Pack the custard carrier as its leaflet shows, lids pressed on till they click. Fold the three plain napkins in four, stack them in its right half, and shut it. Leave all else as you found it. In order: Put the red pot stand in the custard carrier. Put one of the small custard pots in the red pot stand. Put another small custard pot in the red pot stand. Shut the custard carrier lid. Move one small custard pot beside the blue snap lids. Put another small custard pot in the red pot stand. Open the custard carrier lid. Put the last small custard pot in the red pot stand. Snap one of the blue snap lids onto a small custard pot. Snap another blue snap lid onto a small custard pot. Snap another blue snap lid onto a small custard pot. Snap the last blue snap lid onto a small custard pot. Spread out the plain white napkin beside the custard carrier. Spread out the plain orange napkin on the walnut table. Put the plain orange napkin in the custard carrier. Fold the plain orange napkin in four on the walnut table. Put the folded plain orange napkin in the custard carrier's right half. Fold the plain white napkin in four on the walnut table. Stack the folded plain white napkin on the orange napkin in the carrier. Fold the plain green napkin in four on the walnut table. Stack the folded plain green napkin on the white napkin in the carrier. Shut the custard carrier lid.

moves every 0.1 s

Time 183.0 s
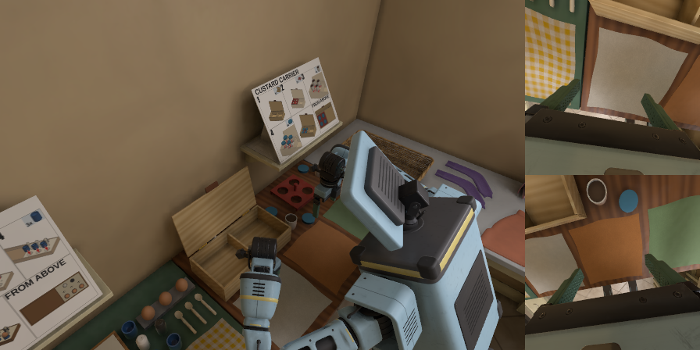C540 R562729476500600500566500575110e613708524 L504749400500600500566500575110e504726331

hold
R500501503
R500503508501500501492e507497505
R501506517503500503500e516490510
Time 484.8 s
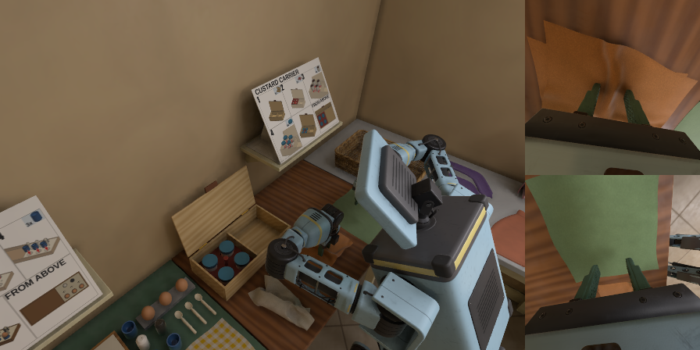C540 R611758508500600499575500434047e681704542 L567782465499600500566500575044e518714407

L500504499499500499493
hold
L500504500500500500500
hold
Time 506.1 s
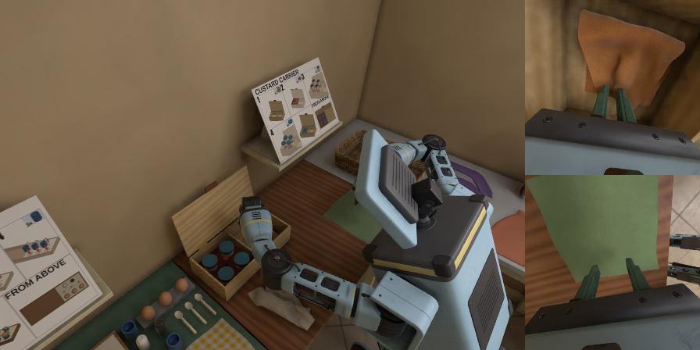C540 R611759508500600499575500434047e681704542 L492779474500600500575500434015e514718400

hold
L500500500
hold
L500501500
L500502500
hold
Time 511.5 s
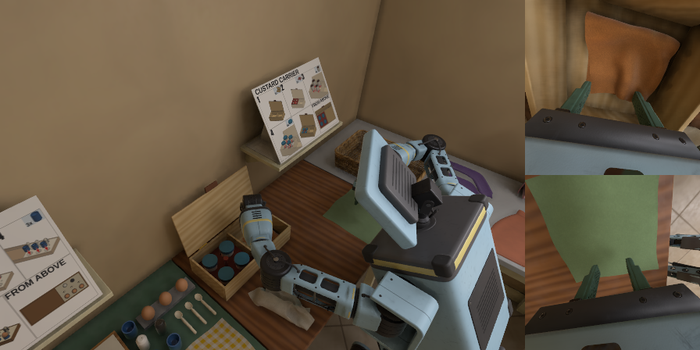C540 R611758508500600499575500434047e681704542 L493774473500600500575500434074e513717399

L502480499
L503479499
L503479498
L503480499
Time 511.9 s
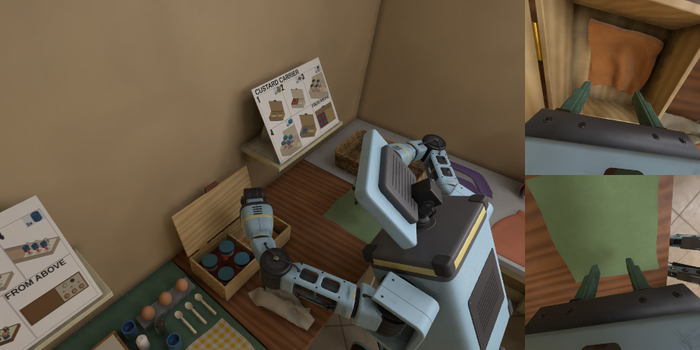C540 R611758508500600499575500434047e681704542 L494765473500600500575501434074e513713398

L502485499500500500500
L501491500
L501496500
L501499500
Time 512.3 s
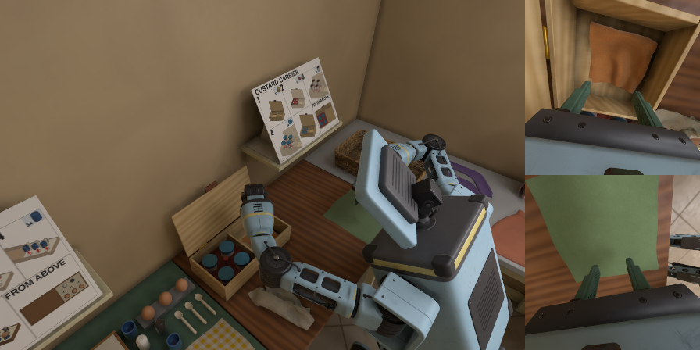C540 R611758508500600499575500434047e681704542 L495761473499600501575501434074e513711397

hold
hold
L500501499500498500500
L500501499500495500497
L500501499500491500500e500497497
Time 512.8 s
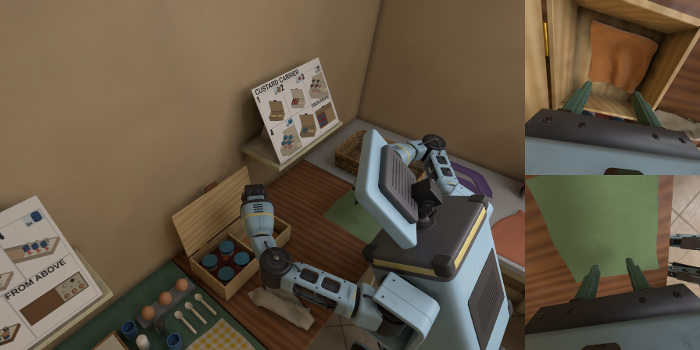C540 R611758508500600499575500434047e681704542 L495762472499600501577501437072e512711397

L501502498500488500500
L502502498500486500500
L502503498500485500500
L501502498500485500500
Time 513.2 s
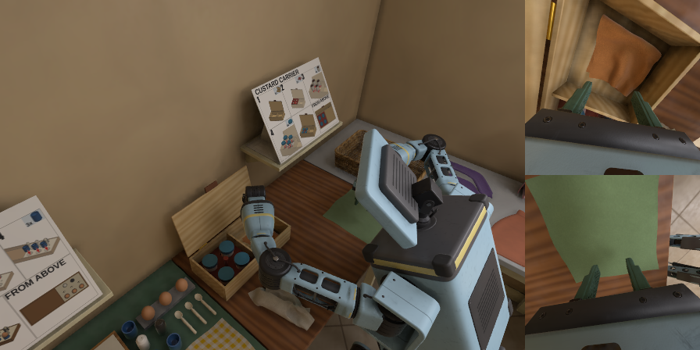C540 R611759508500600499575500434047e681704542 L496763471499600500590501457071e512711396

L501503498500485500497
L501503498500485500500
L501502498500485500496
L502502498500485500500
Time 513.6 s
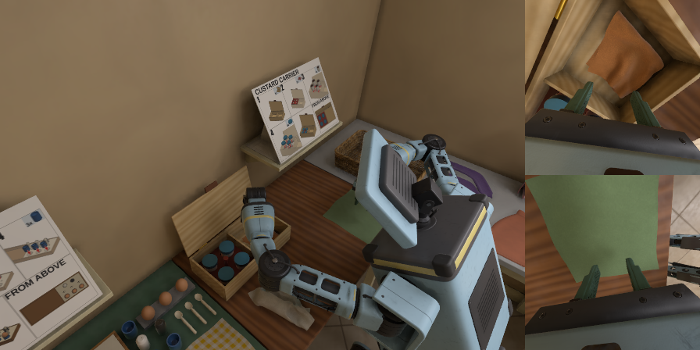C540 R611758508500600499575500434047e681704542 L496764471499600500598501479067e512712395

L502502497500485499500e499497496
L501502497500485499500
L501502498500485500497
L502503498500485500500
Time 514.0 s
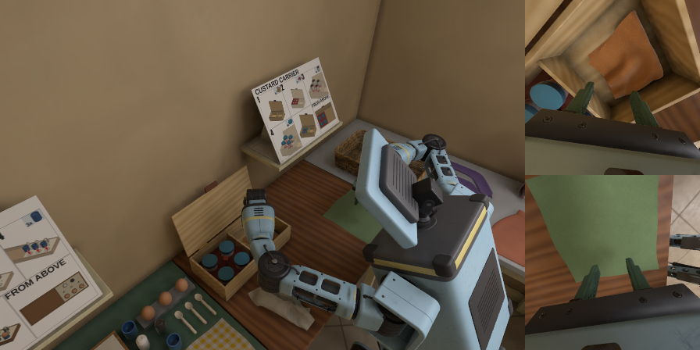C540 R611758508500600499575500434047e681704542 L497765469499600500600501502064e511711394

L501502498500485500500
L501502498500485500500
L502503498500485500497
L502503497500485500500
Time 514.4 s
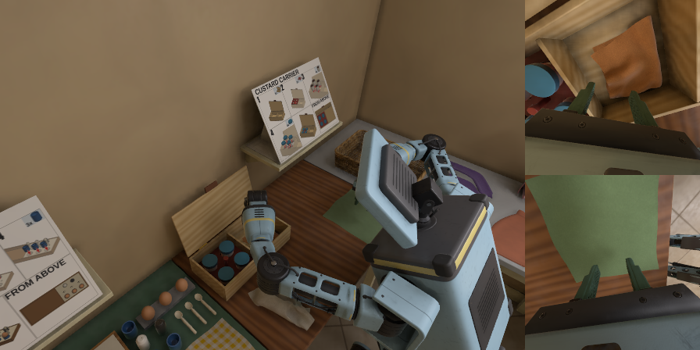C540 R611758508500600499575500434047e681704542 L497766469499600500597501525061e511712393

L501503497500485500500
L501502498500485500500
L502502498500485499500
L502502498500485499500e499498497
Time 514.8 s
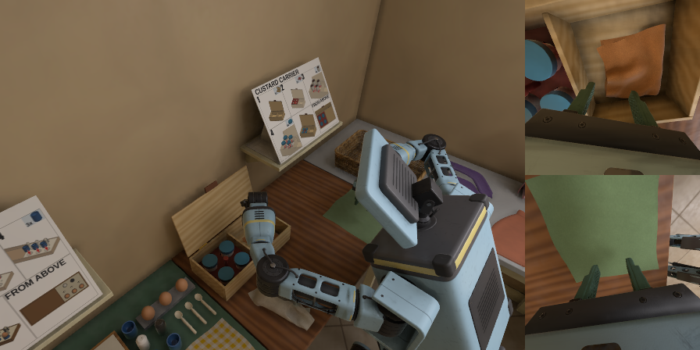C540 R611758508500600499575500434047e681704542 L498767467500600500588500547061e510713391

L502503498500485500496
L501502498500485500500
L501501498501485500495
L501502498500486500500
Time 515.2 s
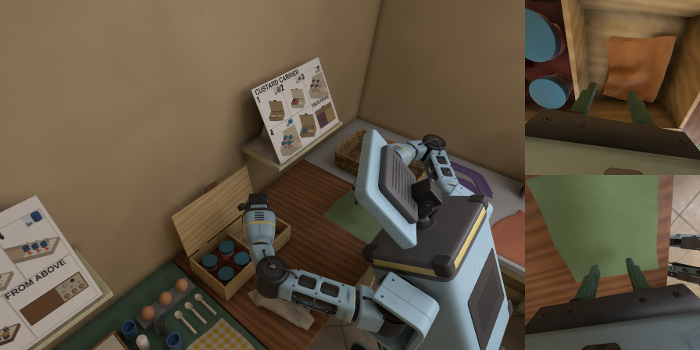C540 R611758508500600499575500434047e681704542 L499768466500600500575500566056e510713390

L501503498500488500500
L501502499500491500500
L501501499500494500500
L501501499500497500500
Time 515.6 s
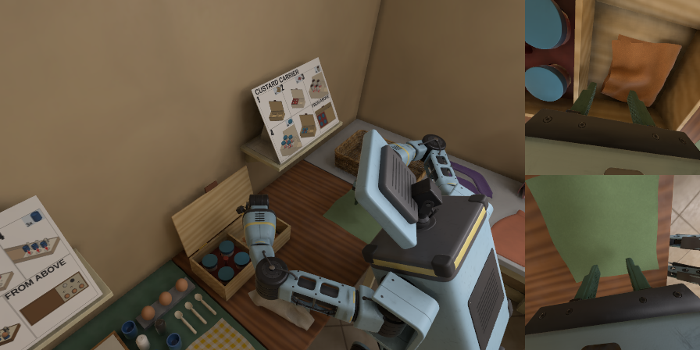C540 R611758508500600499575500434047e681704542 L499768466500600500566500575056e510713390

hold
L500500500
hold
L500500501
L499504502
L499509503
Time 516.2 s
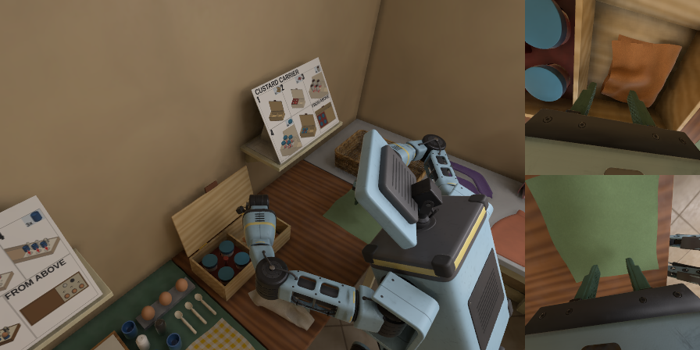C540 R611758508500600499575500434047e681704542 L499769466500600500566500575056e510714390

L499514504
L498516505
L498515503
L499512501
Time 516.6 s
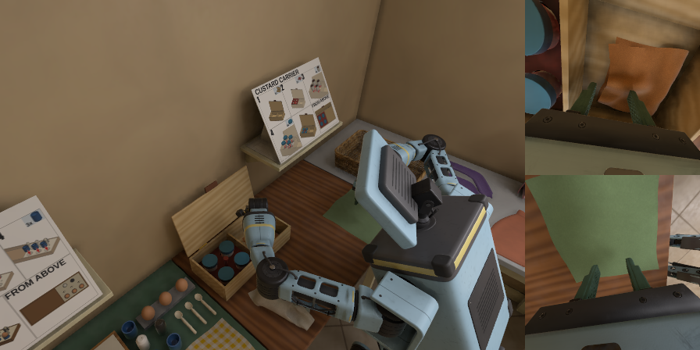C540 R611758508500600499575500434047e681704542 L498776468500600500566500575056e510717392

L500508501
L500506500
hold
hold
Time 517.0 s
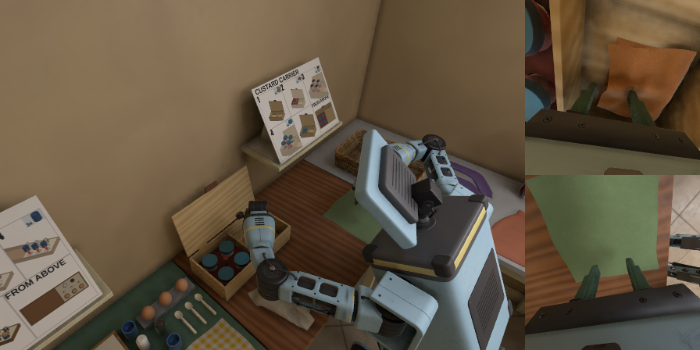C540 R611758508500600499575500434047e681704542 L498778468500600500566500575056e511719392

hold
L500500501500500499493
L500500501500500499487
L501500501
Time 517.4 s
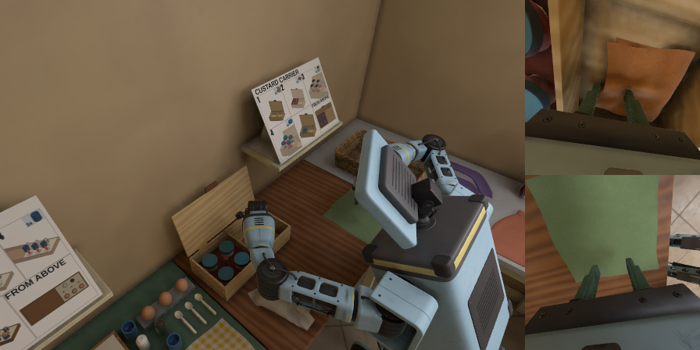C540 R611758508500600499575500434047e681704542 L498778468500600500566500575043e511719392

L501500501500500500494
L501500501
L501500501500500500492
L501500501e500496501
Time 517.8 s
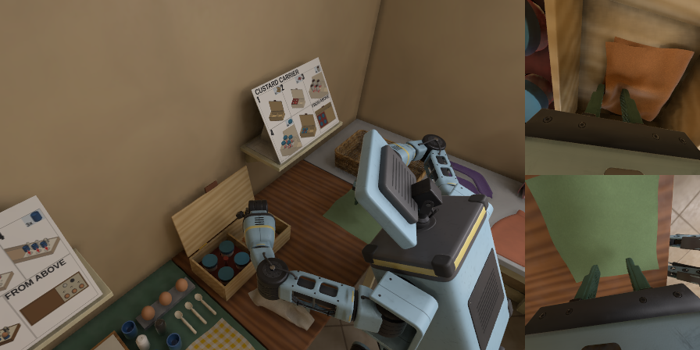C540 R611758508500600499575500434047e681704542 L499778469501600500566500575029e511719393

L501500501500500500494
L501500501
L501500502500500500494
hold
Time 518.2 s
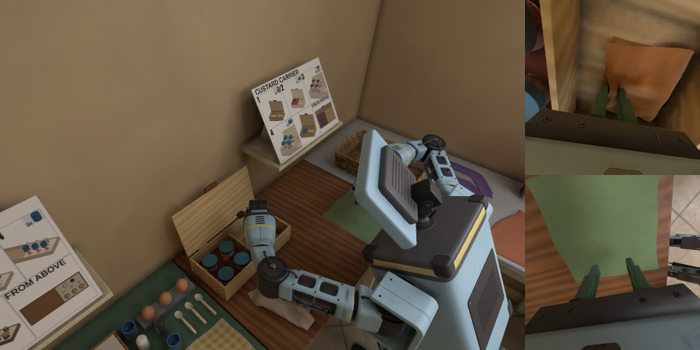C540 R611758508500600499575500434047e681705542 L499778469500600500566500575017e511718393

L501500501500500500493
hold
L501500501
L500500501500500500494
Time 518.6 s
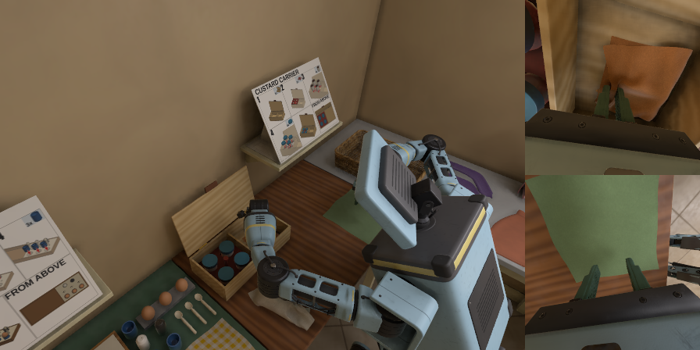C540 R611758508500600499575500434047e681705542 L500778470500600500566500575010e511718393

L500500500500500500494
L500500500500500500495
L500500500500500500495
L500500500500500500495
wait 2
L500498500
L500496500
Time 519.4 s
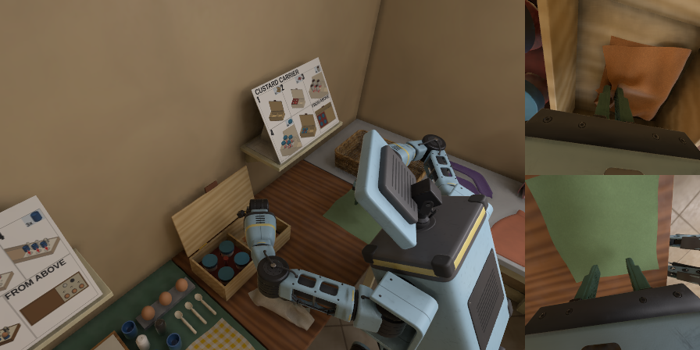C540 R611758508500600499575500434047e681705542 L500778470500600500566500575010e511718394

L500492500
L501489501
L501487501500500501500
L502486501
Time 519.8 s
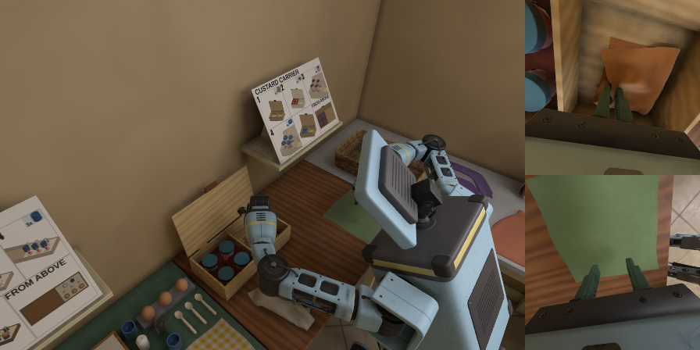C540 R611758508500600499575500434047e681705542 L500773470500600500566500575010e511716394

L502485501
L502483502
L503481502
L503481502
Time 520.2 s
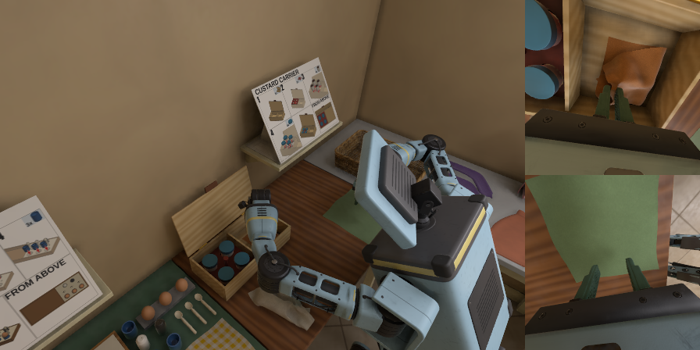C540 R611758508500600499575500434047e681705542 L501765471500600500566500575010e511712394

L503481502
L503481502
L503481502e502488502
L503482503e503487502
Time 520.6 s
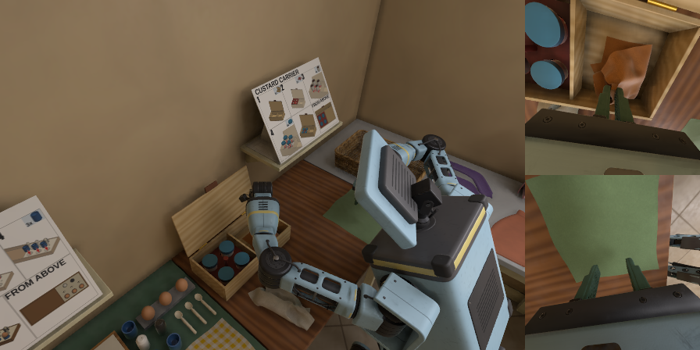C540 R611758508500600499575500434047e681705542 L502757472499600500566500575010e512708395

L502487502
L501493501
L500499500
L500498500
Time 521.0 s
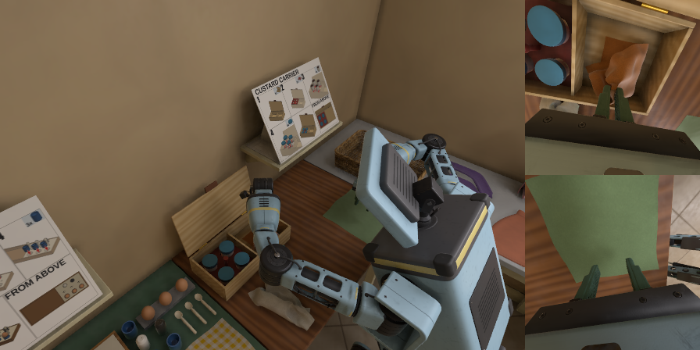C540 R611759508500600499575499434047e681703542 L503754472500600500566500575010e513706396

hold
hold
hold
hold
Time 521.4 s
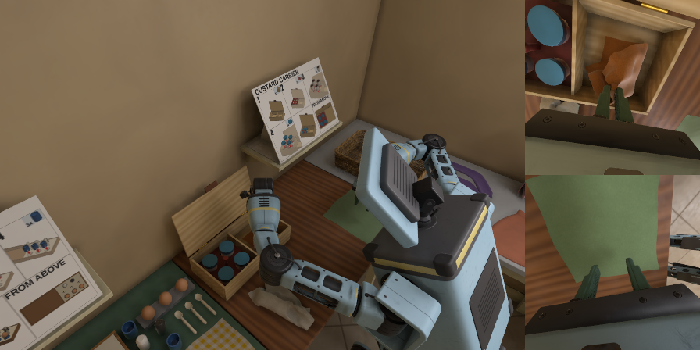C540 R611758508500600499575500434047e681703542 L503754472500600500566500575010e513706396

hold
hold
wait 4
L500498500
L501495500
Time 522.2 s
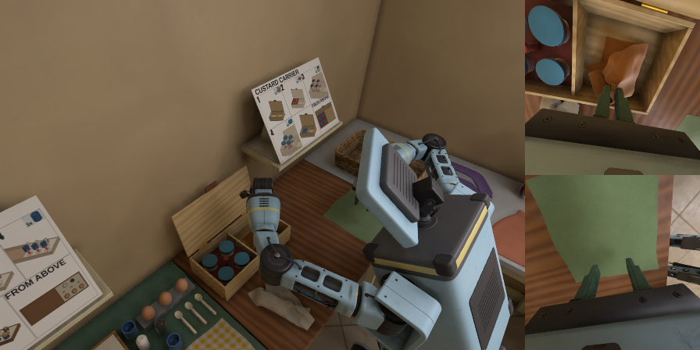C540 R611758508500600499575500434047e681703542 L503753472500600500566500575010e513705396

L502490500
L502486500
L503481500
L504478500
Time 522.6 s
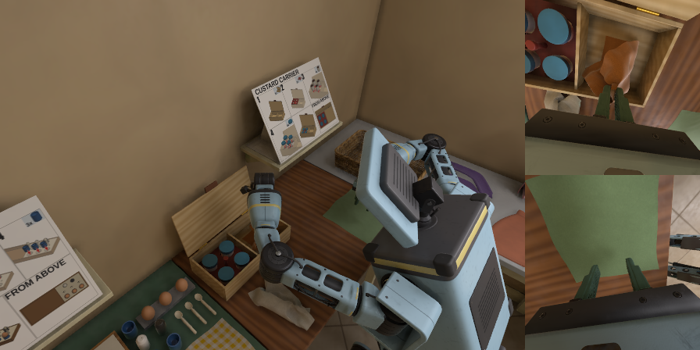C540 R611758508500600499575500434047e681703542 L504746472499600500566500575010e513703396

L504475500
L505472500500500499500
L506472500
L507473499e504485500
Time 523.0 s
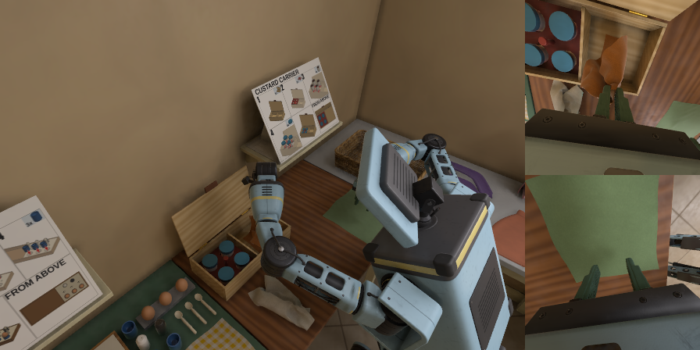C540 R611758508500600499575500434047e681703542 L506734472500600500566500575010e514698397

L510474497e503485498
L512474496e503487498
L513475496e504484496
L515477495e505479494
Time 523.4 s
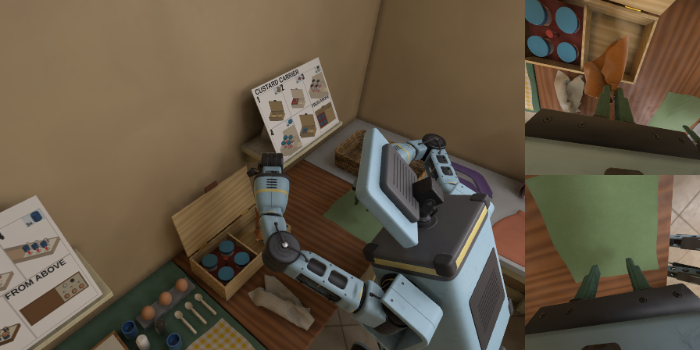C540 R611759508500600499575499434047e681704542 L511724471500600500566500575010e516691396

L516475494e505478493
L516477493e506477492
L517479494e506480493
L519480495
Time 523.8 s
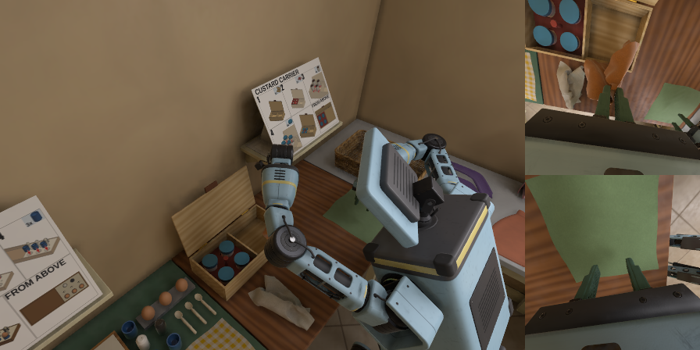C540 R611758508500600499575500434047e681703542 L518714468500600500566500575010e518681394

L520481495
L521483495
L524486495
L525488496
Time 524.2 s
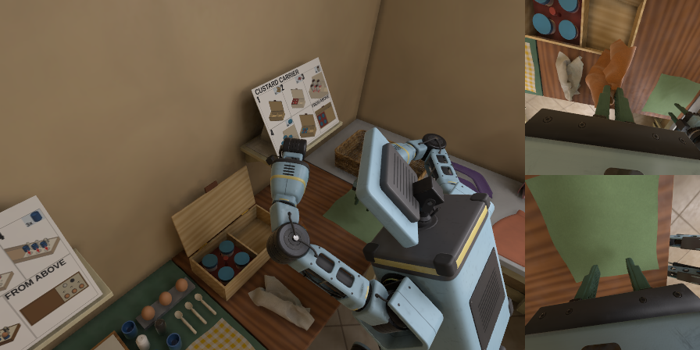C540 R611758508500600499575500434047e681703542 L529706465500600500566500575010e520677393

L526490497
L527492497
L529492497
L528492497e507490501
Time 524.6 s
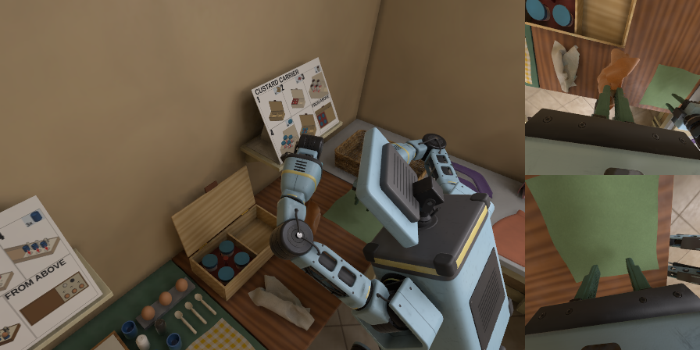C540 R611758508500600499575500434047e681703542 L541702464500600500566500575010e522674394

L528492497
L527492497
L525493498
L523493498
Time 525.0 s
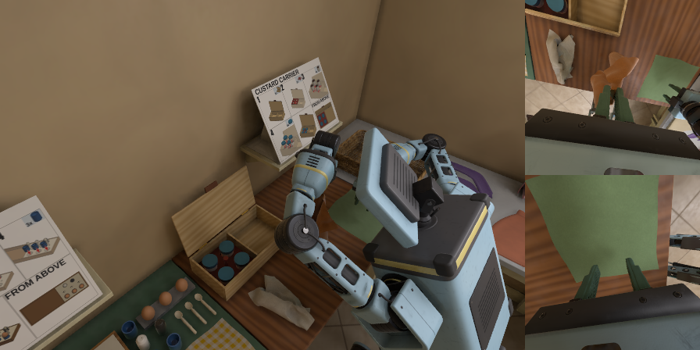C540 R611758508500600499575500434047e681703542 L553699463500600500566500575010e525670395

L519494498
L515496498
L510497499
L506498500
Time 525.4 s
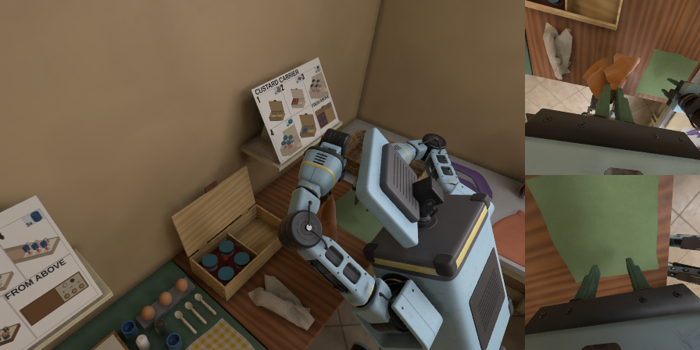C540 R611758508500600499575500434047e681703542 L559697462500600500566500575010e527668397

L503499500
L501500500501500500500
hold
hold
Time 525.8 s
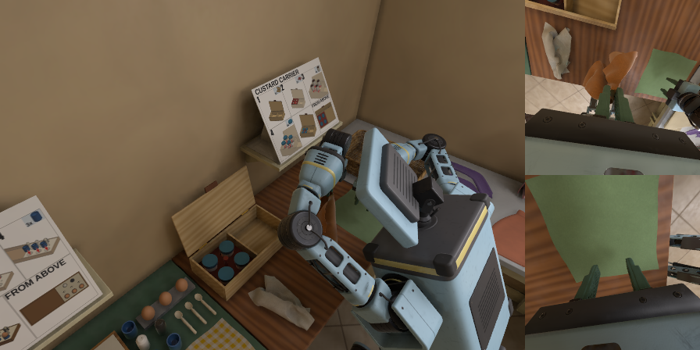C540 R611758508500600499575500434047e681703542 L559697462500600501566499575010e527667396

hold
hold
hold
hold
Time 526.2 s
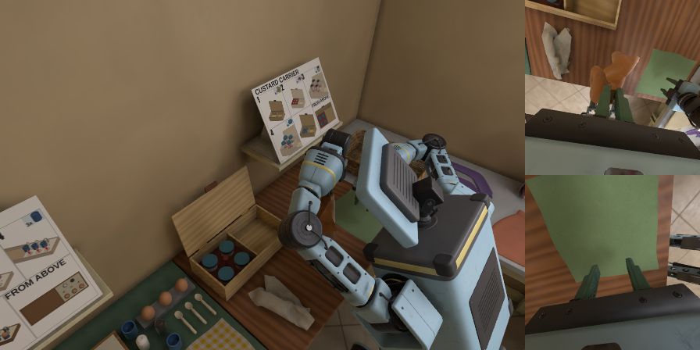C540 R611758508500600499575500434047e681703542 L559697462500600501566499575010e527667396

hold
hold
hold
hold
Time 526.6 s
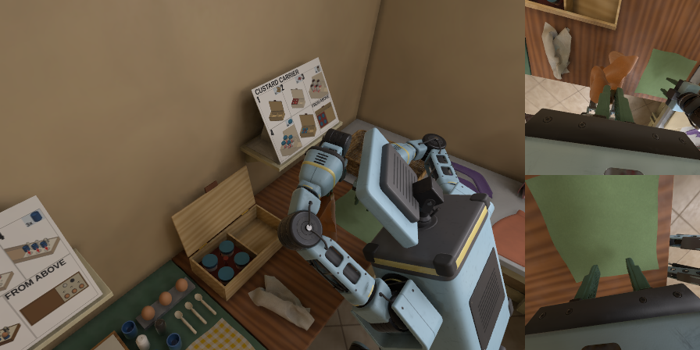C540 R611758508500600499575500434047e681703542 L559697462500600501566499575010e527668396

hold
B500502500
B500507500
B500515500
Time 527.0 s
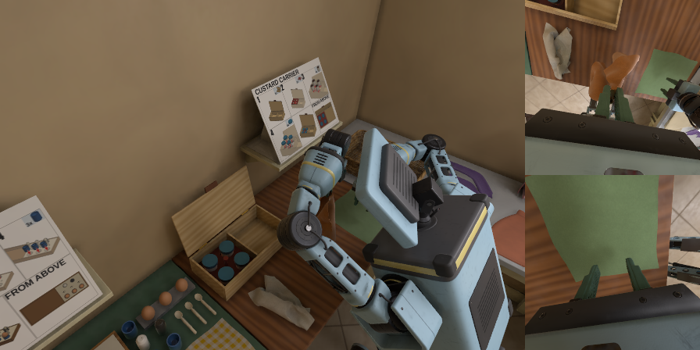C540 R610759507500600499575500434047e680703541 L558697461500600501566500575010e527667396

B500523500
B500528500
B500529500
B500527500
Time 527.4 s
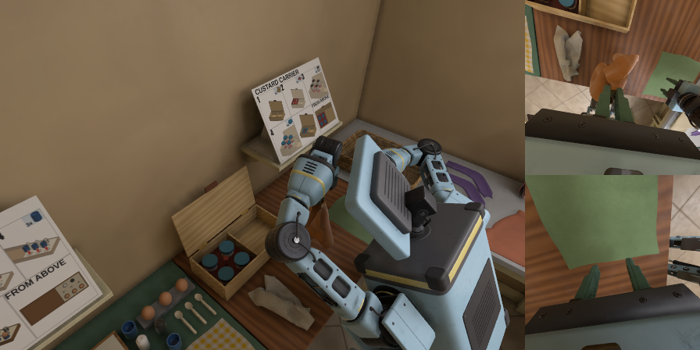C540 R601758497500600499575500434047e673703532 L550697452500600501566499575010e519667387

B500523500
B500516500
B500508500
R501501501500500500500
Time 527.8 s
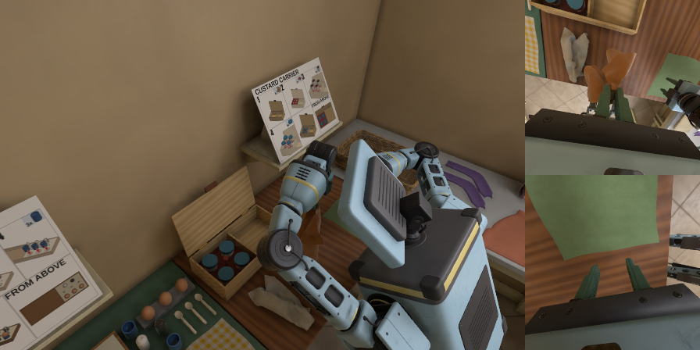C540 R597758492500600500575500434047e668703527 L545697447500600501566499575010e514668381

hold
hold
hold
hold
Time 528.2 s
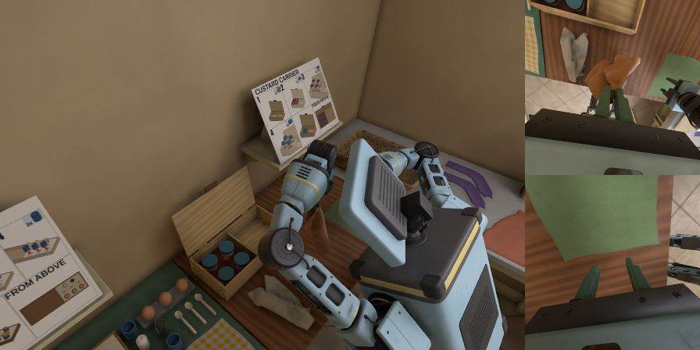C540 R598759493500600500575500434047e668703527 L546697448500600501566499575010e514667382

hold
hold
R499499499 L500500500500498500500
R498497498499500501503 L499500501500496500500
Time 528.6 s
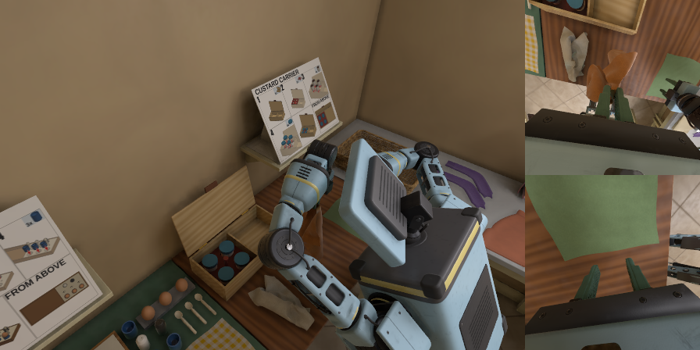C540 R597758492500600499575500434047e667703527 L546697448500600501564499577010e514667381

R496494497498500502500 L497500502500493500500
R495492495497500503503 L497500502500490500500
R493489493495500504500 L496500502500488500500
R492486492494500505500 L495500503500486500500
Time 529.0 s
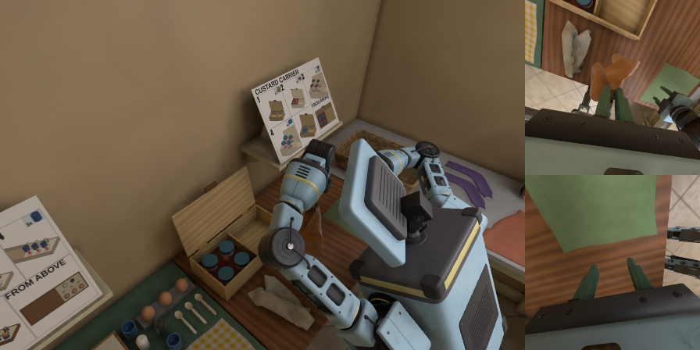C540 R595754490495600493575500434051e668703527 L544697449500600501551499586010e515667381

R490485491494500505500 L495500503500485500500
R490485491494500505504 L496500503500485500500
R490484490494500506500 L496500503500485500500
R489483490494500506500 L495500503500484500500
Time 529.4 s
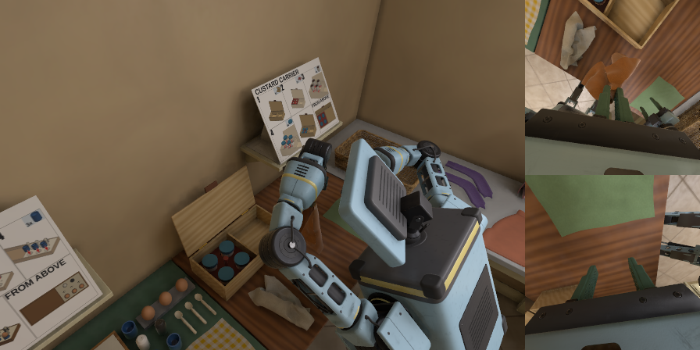C540 R590747486486598484575500434055e668702527 L542697450500600500530500596010e515666381

R489484490494500506500 L495499503500484500500e503495498
R489484490493500506503 L495499503500485500500e504494499
R490484491493501505500 L496500503500485500500
R490484491494501505500 L496500504500485500500
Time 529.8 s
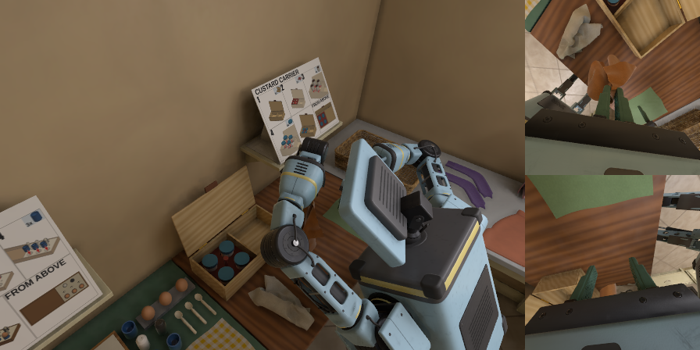C540 R586740481478594475575500434058e668701526 L540697451500600500506500600010e517664381

R489484489494500506500 L495500504500485500500
R489485489493500506500 L495500503500485500500
R488487488493500506500e499497500 L495500502501485500500
R487488487493500506503 L495500503500485500500
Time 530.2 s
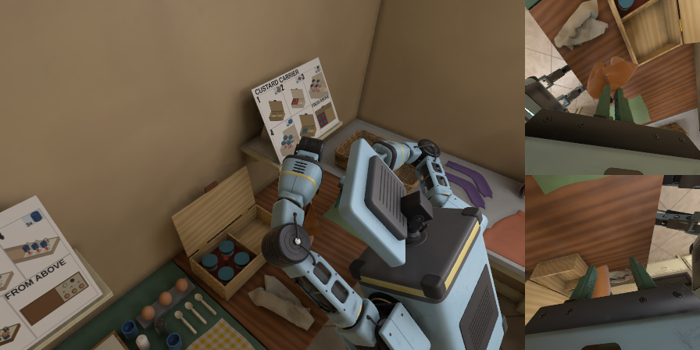C540 R581734477471590467575500434058e667700526 L538697453500600501485499599009e517663381

R487488486493500506500 L495500503500485500500
R487489487493500507500 L496500503500485500500
R486490486493500507500 L495500503500485500500
R486490486493500506500 L495500503500485500500
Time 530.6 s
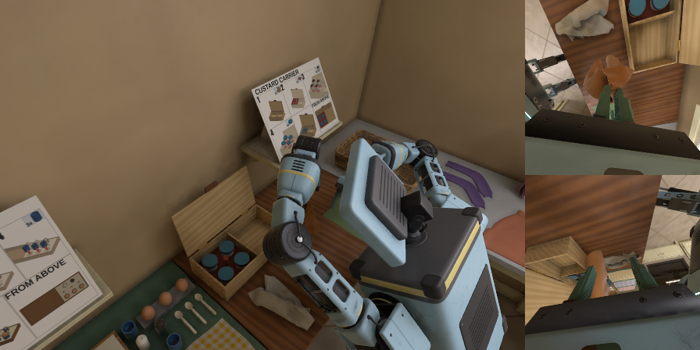C540 R575728470462581457575500434061e664701527 L536697454500600500460500592009e518663382

R486490486493500506500 L496500503500485500500e504496499
R487489486493500507500 L496500503500485500500e505495499
R488489486493500506500 L496499503500485500500
R488491487494500505500 L495500503500485500500
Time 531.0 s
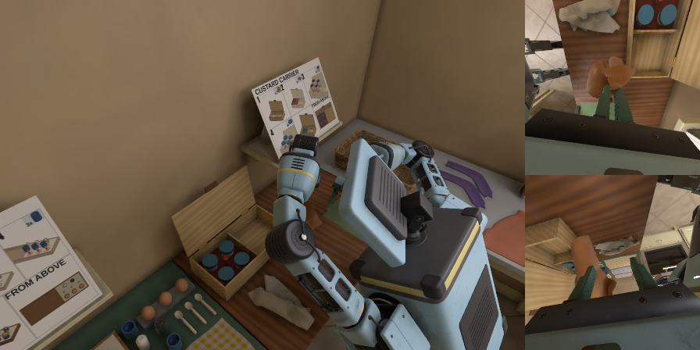C540 R569724464455573448575500434061e661702527 L534697455500600500440500580009e520661382

R489493490495500505500 L495500503500486500500
R492494492496500504500e497500500 L496500503500489500500
R495495495497500503500e499499500 L498500502501492500500
R497497497498500502500e500499500 L499500501501495500500
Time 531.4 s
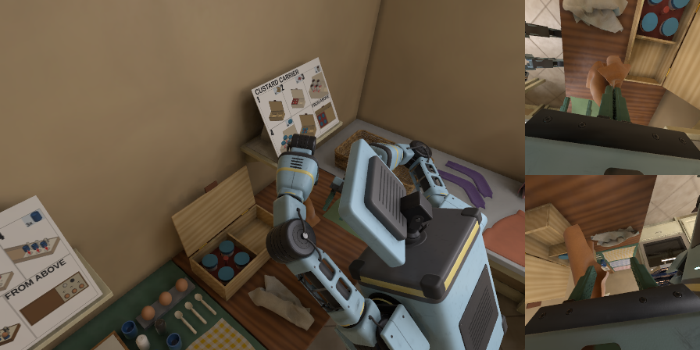C540 R566721461451567445575500434061e659702527 L533697456500600500428499569003e520661382

R498499498e499500500
hold
hold
hold
